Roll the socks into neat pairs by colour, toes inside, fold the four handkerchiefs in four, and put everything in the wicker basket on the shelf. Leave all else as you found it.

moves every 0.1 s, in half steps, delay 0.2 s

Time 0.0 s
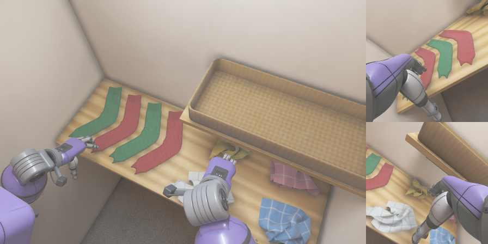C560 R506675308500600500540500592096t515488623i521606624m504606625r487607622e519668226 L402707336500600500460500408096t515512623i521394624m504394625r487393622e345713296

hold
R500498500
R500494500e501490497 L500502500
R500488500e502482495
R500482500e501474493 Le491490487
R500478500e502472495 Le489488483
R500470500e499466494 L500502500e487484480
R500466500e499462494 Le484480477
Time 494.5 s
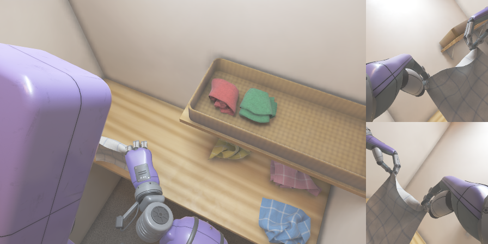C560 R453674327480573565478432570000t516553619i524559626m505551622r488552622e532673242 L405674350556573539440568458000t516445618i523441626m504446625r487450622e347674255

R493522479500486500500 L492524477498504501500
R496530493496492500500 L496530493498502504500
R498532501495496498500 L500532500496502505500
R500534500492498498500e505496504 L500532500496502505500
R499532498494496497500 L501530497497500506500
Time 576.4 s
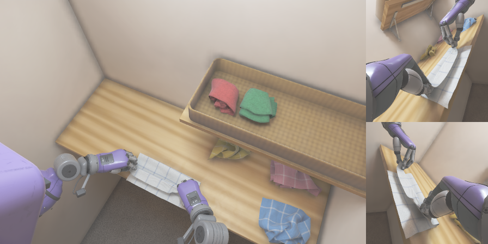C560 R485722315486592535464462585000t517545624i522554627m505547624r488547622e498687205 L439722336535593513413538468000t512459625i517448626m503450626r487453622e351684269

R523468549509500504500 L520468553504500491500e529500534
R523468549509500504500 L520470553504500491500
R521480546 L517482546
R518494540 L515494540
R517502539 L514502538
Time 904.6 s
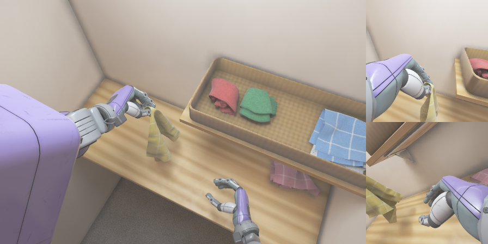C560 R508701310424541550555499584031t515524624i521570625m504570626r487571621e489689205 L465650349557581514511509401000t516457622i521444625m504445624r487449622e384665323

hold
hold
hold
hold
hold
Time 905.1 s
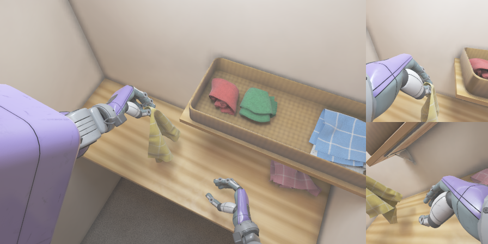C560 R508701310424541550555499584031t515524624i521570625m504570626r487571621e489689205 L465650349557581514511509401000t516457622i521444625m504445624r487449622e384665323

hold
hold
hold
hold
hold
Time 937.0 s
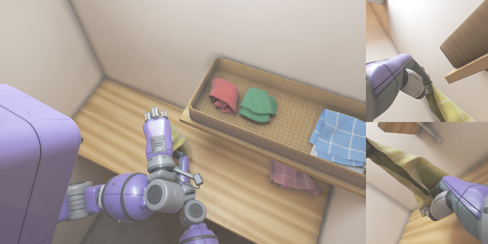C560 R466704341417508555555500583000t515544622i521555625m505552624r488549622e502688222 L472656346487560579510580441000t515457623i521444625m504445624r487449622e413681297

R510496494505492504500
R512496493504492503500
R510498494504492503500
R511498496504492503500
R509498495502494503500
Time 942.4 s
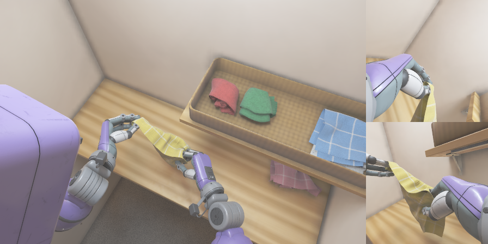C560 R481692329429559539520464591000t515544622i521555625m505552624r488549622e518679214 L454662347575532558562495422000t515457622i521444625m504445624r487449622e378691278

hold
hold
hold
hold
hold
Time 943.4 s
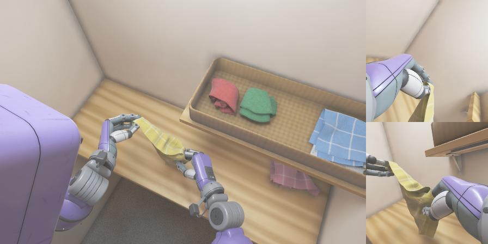C560 R482692329429559539521464591000t515544622i521555625m505552624r488549622e518679214 L454662347575532558562495422000t515457622i521444625m504445624r487449622e378691278

hold
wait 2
Re479514500
Re453528501
R498498501e434536505
Re431534509
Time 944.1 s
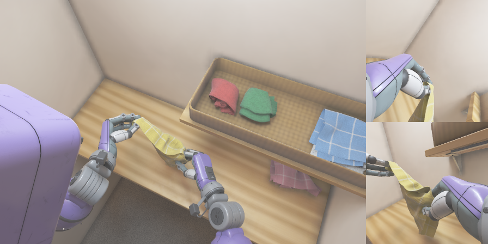C560 R482692329429559539521464591000t515544622i521555625m505552624r488549622e516680214 L454662347575532558562495422000t515457622i521444625m504445624r487449622e378691278

Re429532512
R502502499e444524511
Re470512508
hold
hold
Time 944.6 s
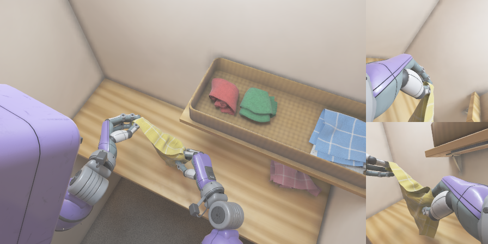C560 R482692329429559539521464591000t515544622i521555625m505552624r488549622e499689216 L454662347575532558562495422000t515457622i521444625m504445624r487449622e378691278

hold
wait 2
R502496499502500495500 L497502499493500495500
R503492496504498491500 L495504498484502493500
R503490496506498490500 L493504499480502493500
R503492496506498490500 L492504502480500493500e508498509
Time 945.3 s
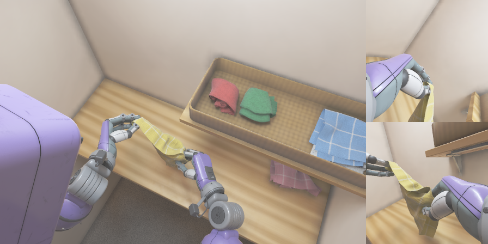C560 R482691329431560540520463591000t515544622i521555625m505552624r488549622e499689216 L454662347576533556562491422000t515457622i521444625m504445624r487449622e378691278

R503492496505500488500 L492504502480500493500
R503492496503498489500 L491504500480502493500
R503492496503498489500 L493506499480502493500
R505490497505498488500 L493504499479500491500e501496518
R504488495507498484500 L491506500474500490500e493492532
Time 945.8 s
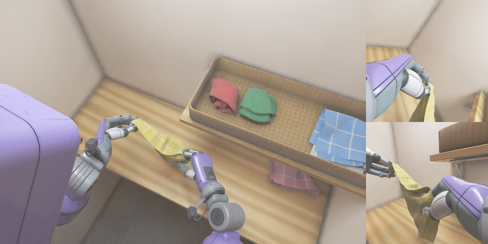C560 R483689327437565541514457589000t515544622i521555625m505552624r488549622e501688215 L452663347579537548559472425000t515457622i521444625m504445624r487449622e381691279

R504484495508498482500 L486508503467502486500e500494528
R503484494510498481500 L485512502462502485500e512500514
R505482493510498481500 L487510498462502485500e506496519
R505482493509498479500 L488510500463502484500e497492527
R504482495509496479500 L487512501464502486500e497494523
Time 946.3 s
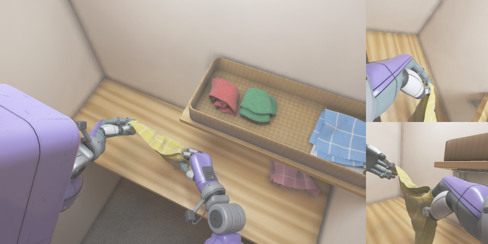C560 R484686326447571545505449586000t515544622i521555625m505552624r488549622e504687214 L449666346584540536553445436000t515457622i521444625m504445624r487449622e382689285

R504484495509496479500 L487514501463504487500e497494520
R504480495508498482500 L490510499464504486500e493492520
R503482494508498482500 L490512499464502486500e494494515
R502484495508498482500 L488512500467502486500e493494513
R503484496508498482500 L490512499467502486500e486492515
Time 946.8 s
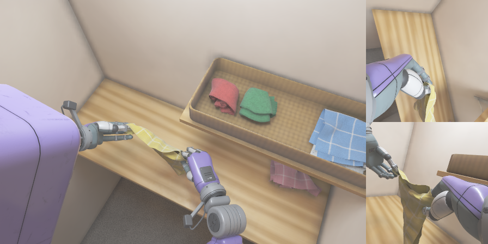C560 R486681325459576550493443582000t515544622i521555625m505552624r488549622e506685213 L446669345590537522543421457000t515457622i521444625m504445624r487449622e380688289

R501484497508498482500 L490514499467502486500e477490515
R501484497508496482500 L492512498468502488500e474490515
R500484496506498483500 L493512499471502489500e471490514
R500486496507498484500 L495512498471502489500e470490512
R500486496506498485500 L492512498471502489500e469490510
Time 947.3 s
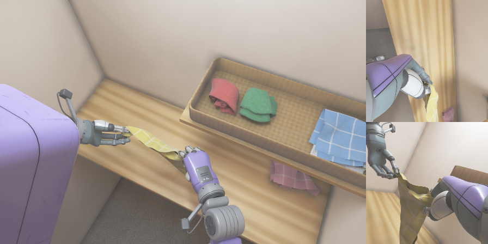C560 R487677324470578554482439577000t515544622i521555625m505552624r488549622e509684212 L444671345594531511533408480000t515457622i521444625m504445624r487449622e375686293

R501486497506498485500 L492512498474502490500e468490509
R499486498506498485500 L495512498476502490500e469490506
L497508499484500493500e480494505
hold
hold
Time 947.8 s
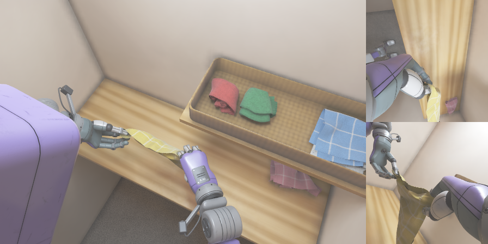C560 R487674324479579558474438574000t515544622i521555625m505552624r488549622e510684212 L443674344597525504525403500000t515457622i521445625m504446624r487449622e369684295

L500498500
hold
hold
hold
hold
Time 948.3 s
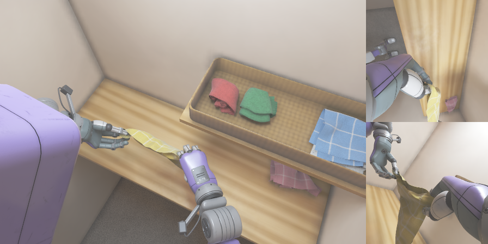C560 R487674324479579558473438574000t515544622i521555625m505552624r488549622e510684213 L443674344597524504524403501000t515457622i521445625m504446624r487449622e368683295

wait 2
R500512504496502514500 L502494503501502497500e495494507
R500522509491504525500 L502486508500504496500e489490513
R501526511491504528500 L503486510499504494500e486488515
R500520509492502523500 L502488508500502496500e486490512
R499520507492502523500 L503490505500502496500e493494508
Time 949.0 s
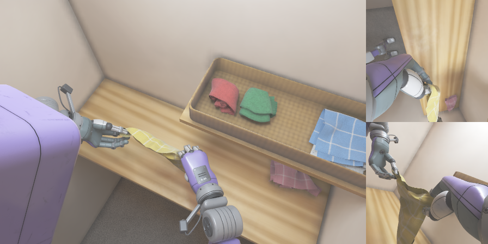C560 R487677325471578555481439577000t515544622i521555625m505552624r488549622e508685213 L443672345597522502522402501000t515457622i521445625m504446624r487449622e366682297

R498518508493502520500 L503488505500502496500e499496507
R498520508493504520500 L505490504500502496500
R498520508492504523500 L505490504500502496500
R498520508492504523500 L505490504500502496500
R496518509492502523500 L507488505500502496500
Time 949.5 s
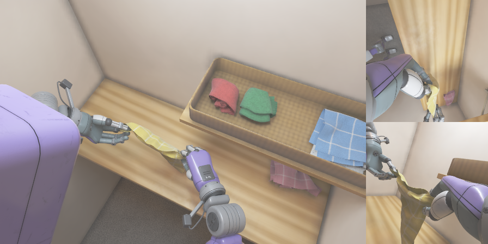C560 R486681326459575551493441581000t515544622i521555625m505552624r488549622e506686214 L444670346598519500519402501000t515457622i521445625m504446624r487449622e365681299

R496520509492502523500 L507488505502502495500
R497520511493502525500 L507490505502502495500
R494522510491504525500 L507492505500502496500
R494520510490504524500 L507490505499502494500
R494520510490504524500 L507490505499502494500
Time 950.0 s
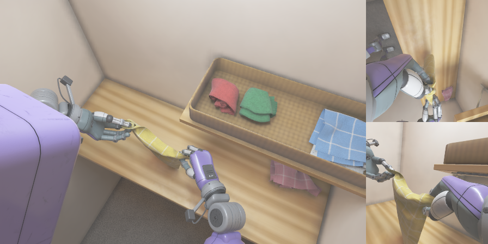C560 R484686329443567547509448585000t515544622i521555625m505552624r488549622e502687215 L446667347599514499514401500000t515457622i521445625m504446624r487449622e367680301

R492520511493502525500 L509490504500502496500
R492520511493502525500 L511490503500502496500
R492520511490504524500 L509492504500502496500
R492520511490504524500 L509492504500502496500
R492518511492504523500 L511492503502502495500
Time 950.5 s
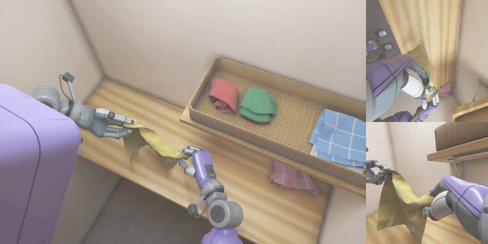C560 R482691331432558544520456588000t515544622i521555625m505552624r488549622e500689217 L448664348599510497510401500000t515457622i521445625m504446624r487449622e369680302

R491518512493504525500 L510492501502502495500
R491518512491502525500 L510494501500502496500
R491518512490502524500 L511494503500502496500
R491516512491502521500 L511494503499502494500
R490516510492504523500 L513494502499502494500
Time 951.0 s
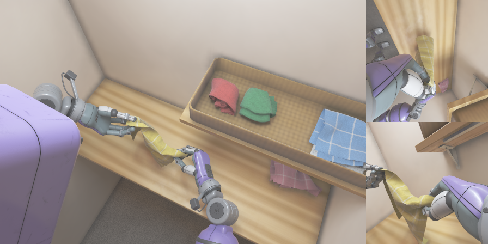C560 R479695334421544542532470590000t515544622i521555625m505552624r488549622e495690221 L451662349600505495505400500000t515457622i521445625m504446624r487449622e372680303

R490516510492504523500 L512494500500502496500
R490516510494504522500e501500506 L512494500501502497500
R491514512493502520500e505498509 L510496501500502496500
R490514510493502520500e499500510 L511496503500502496500
R488514511492502523500e499500510 L511498503500502496500
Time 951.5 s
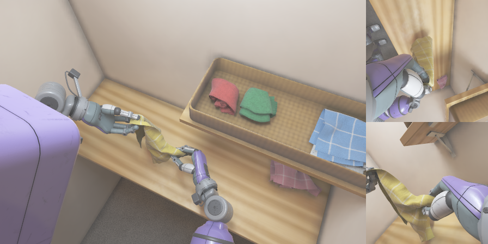C560 R477699337415532542538482591000t515544622i521555625m505552624r488549622e492691223 L454660349600502493502400500000t515457622i521445625m504446624r487449622e374680304

R485518513491504525500e505500509 L514498501500504496500
R486518515491504528500e506498510 L516496500499504494500
R490512510493502520500 L513496499500502496500
L505498502
hold
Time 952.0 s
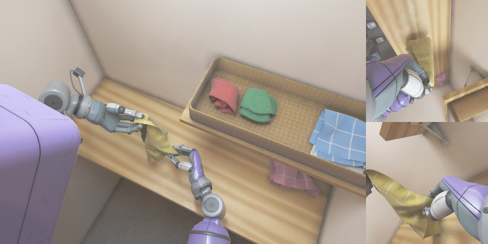C560 R473702341411514542543499590000t515544622i521555625m505552624r488549622e493690226 L457659349599497490497400501000t515457622i521445625m504446624r487449622e377680304

hold
hold
hold
hold
R503500501
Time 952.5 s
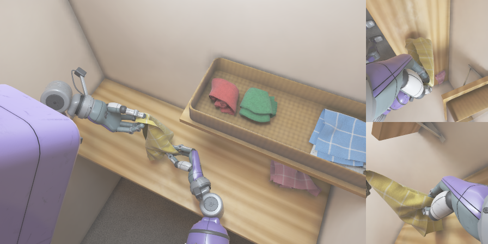C560 R473702341410514542543500590000t515544622i521555625m505552624r488549622e493690226 L458659350599496490496400500000t515457622i521445625m504446624r487449622e377680304

hold
hold
hold
hold
hold
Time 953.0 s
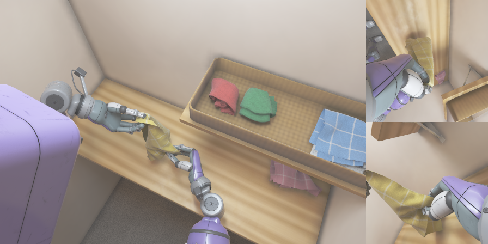C560 R473702341410514542543500590000t515544622i521555625m505552624r488549622e493690226 L458659350599496490496400500000t515457622i521445625m504446624r487449622e377680304

hold
hold
hold
hold
hold
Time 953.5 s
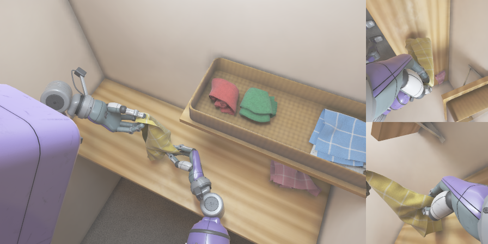C560 R473702341410514542543500590000t515544622i521555625m505552624r488549622e493690226 L458659350599496490497400500000t515457622i521445625m504446624r487449622e377680304

hold
hold
hold
hold
hold
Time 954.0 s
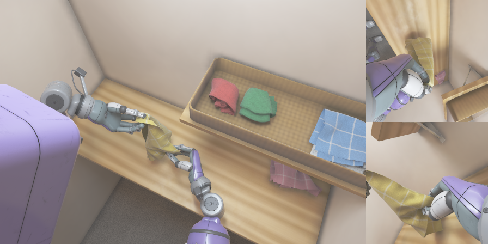C560 R473702341410514542543500590000t515544622i521555625m505552624r488549622e493690226 L458659350599496490497400500000t515457622i521445625m504446624r487449622e377680304

hold
hold
hold
R506492490505500488500 L493502499501500502500
R511486482508498477500 L486502499501500506500
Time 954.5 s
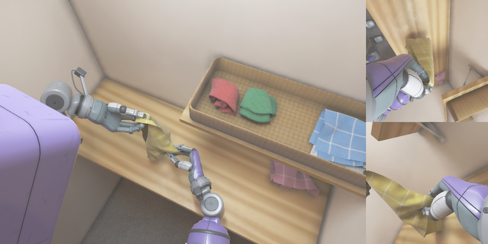C560 R473702341410514542543500590000t515544622i521555625m505552624r488549622e493690226 L458659350599496490496400500000t515457622i521445625m504446624r487449622e377680304

R514480476510496469500 L480504497500500509500
R514478476511496466500 L481506499499498507500
R514480480510496469500 L486506499501498506500
R510484485510496476500 L487504498500500504500
R507486487507496480500 L489504497500500504500
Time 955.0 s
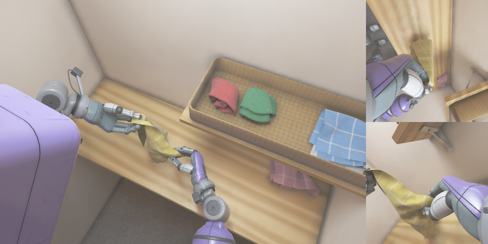C560 R476699337414528542540486591000t515544622i521555625m505552624r488549622e498689221 L454660349600501491501400500000t515457622i521445625m504446624r487449622e374680304

R507486487507498480500 L490506499500500504500
R508484486507498480500 L492506498500500504500
R509484488507496480500 L490506499500500504500
R508484489507496480500 L490506499501500506500
R508482489508498477500 L490506499501500506500
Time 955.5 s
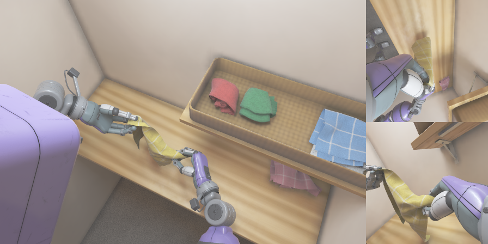C560 R479696333421543543532471590000t515544622i521555625m505552624r488549622e503687217 L451662349599506491506400500000t515457622i521445625m504446624r487449622e371679304

R507482487508498477500 L492506498500500504500
R508482489508498477500 L491506496500500504500
R508482489509496479500 L491508496500500504500
R506482490507496480500 L492508498500500504500
R506482490506496478500 L492508498500500504500
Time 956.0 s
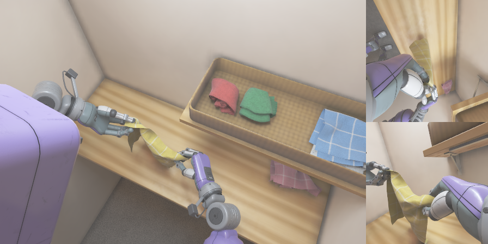C560 R481692330428554544524460589000t515544622i521555625m505552624r488549622e507685214 L449663348599510491510400499000t515457622i521445625m504446624r487449622e370679304

R506482490508498477500 L492508498501500506500e480492502
R506482490508498477500 L491508496501498506500e472490504
R506482490509498479500 L491508496500498504500e472488504
R504482491507496480500 L491510496498500505500
R505480493507496480500 L494508497500500504500
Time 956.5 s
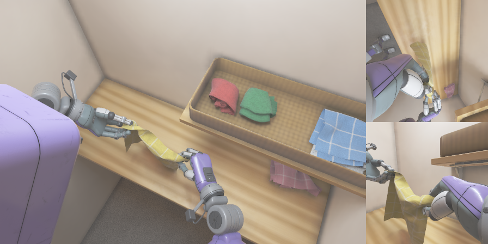C560 R483688328439564546513451586000t515544622i521555625m505552624r488549622e510683212 L447666348599514492514401498000t515457622i521445625m504446624r487449622e366678304

R505482493506498478500 L495508496500500504500
R504482491508498477500 L495508496500500504500
R502482492507498480500 L494510497500500504500
R503482494507496480500 L494510497500500504500
R503482494507496480500 L495510496501500506500
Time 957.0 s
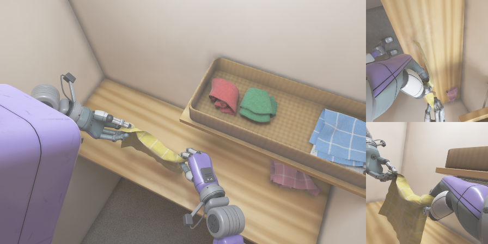C560 R485683325452572550500443582000t515544622i521555625m505552624r488549622e514681210 L445668346598519492519402499000t515457622i521445625m504446624r487449622e362677304

R503482494507498480500 L495510496501500506500
R503476494509498475500 L494512494501500506500
R505472493512496468500 L493516492499498507500
R503470494513496465500 L495516491499498507500
R503474494510496469500 L498514492501500506500
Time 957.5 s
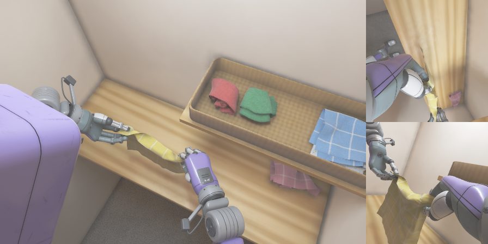C560 R486678324466577554486439578000t515544622i521555625m505552624r488549622e517679210 L444671345597524493524403498000t515457622i521445625m504446624r487449622e361677303

R501482497505498481500 L499510494
hold
hold
R500500500
hold
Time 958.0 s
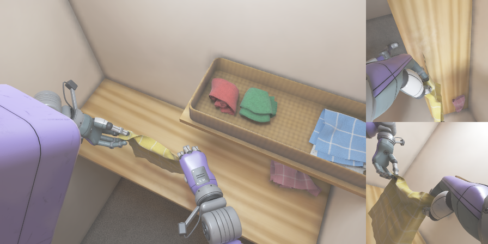C560 R487673323479579558473439574000t515544622i521555625m505552624r488549622e519678210 L443674344596527493527404498000t515457622i521445625m504446624r487449622e360677302

hold
hold
hold
hold
Re485510502
Re462526505
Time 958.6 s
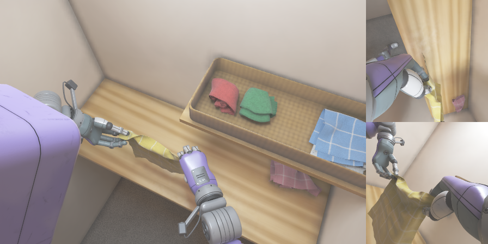C560 R487673323479579558474438574000t515544622i521555625m505552624r488549622e519678210 L443674344596527493527404498000t515457622i521445625m504446624r487449622e360677302

Re441536510
Re433538515
Re430536519
Re429532521
Re448522518
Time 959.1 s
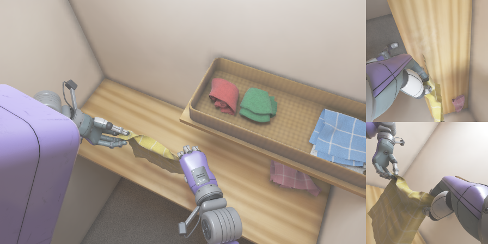C560 R487673323479579558474438574000t515544622i521555625m505552624r488549622e505686213 L443674344596527493527404498000t515457622i521445625m504446624r487449622e360677302

hold
hold
hold
hold
hold
R491504480500492500500 L488504484499508503500
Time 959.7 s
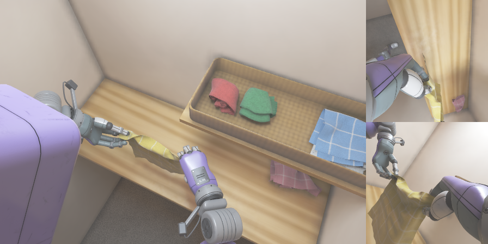C560 R487673323479579558474438574000t515544622i521555625m505552624r488549622e499689215 L443674344596527493527404498000t515457622i521445625m504446624r487449622e360677302

R485508460500484500500 L478506464500514504500
R480510449500480500500 L474508453501518506500e458486487
R480510449503480501500 L474510453501520506500e448478490
R478516448504482503500 L474516453501520506500e453480485
R476522445506484503500 L473520448501518506500
